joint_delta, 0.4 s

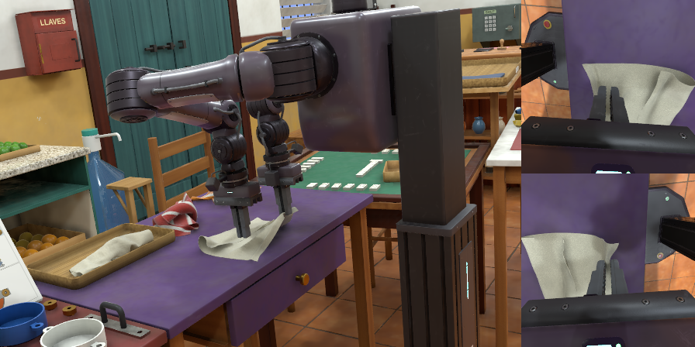R joints 88 30 -110 118 -72 -8 87, 330 -87 858, -7 0 -100, -100 0 7, 8. L joints 88 31 -110 119 -72 -8 86, 333 90 858, -6 -1 -100, 100 0 -6, 6. Torso joints 748. Base. Camera -557 1165 1341, 59 -77 -24, -81 -58 -11

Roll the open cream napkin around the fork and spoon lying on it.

R498500499500501497500501 L498499499500501497501522 B500500500
